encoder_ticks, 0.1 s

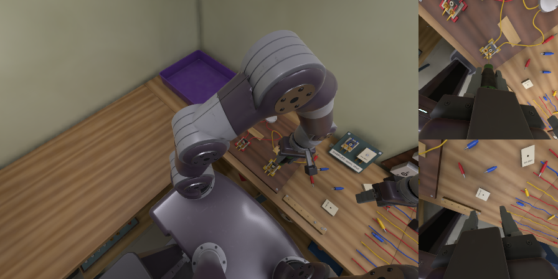R joints 9 14 22 103 0 41 -45, 422 -250 172, 1 0 -100, 59 -81 1, 52. L joints -29 11 24 110 0 35 68, 354 24 159, 1 0 -100, 63 -78 1, 30. Torso joints 706. Base. Camera -13 46 749, 34 34 -88, 71 -70 0
2155,2209,2295,3219,2044,2511,1536,52,1714,2173,2315,3297,2046,2450,2824,30,706,0,0,2048

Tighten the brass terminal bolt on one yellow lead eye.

2155,2209,2295,3219,2044,2511,1536,52,1715,2175,2317,3296,2047,2448,2732,21,705,0,0,2048
